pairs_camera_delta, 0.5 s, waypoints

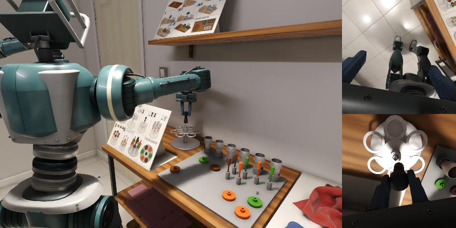R 87 -3 1115, 0 96 26, 94 8 -32, 30. L -528 -133 907, 1 96 28, 100 2 -8, 110. Base. Camera 511, -1 -96 -28

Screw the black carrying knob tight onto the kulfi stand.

R: position x=-1 y=-3 z=+14 rotation rx=+0.5 ry=-1.9 rz=-0.6 grip=-30 | L: position x=+0 y=+0 z=-1
